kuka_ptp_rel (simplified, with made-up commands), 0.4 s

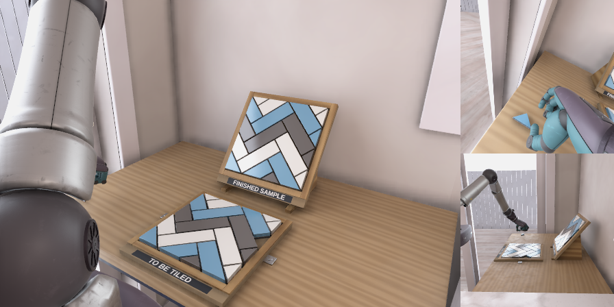R joints -34 53 23 91 88 -38 -45, 498 428 41, 4 26 -96, 99 -15 0, 21, tips 17 22 106, 17 72 108, 6 44 74, -10 40 66, -21 39 60. Torso joints 734. Base. Camera -101 -276 501, 83 38 -40, 42 -91 0

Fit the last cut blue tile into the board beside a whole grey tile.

PTP_REL {A1 -0.89, A2 1.72, A3 0.13, A4 -2.29, A5 0.98, A6 -1.20, A7 0.29}
GRIP(20.7)
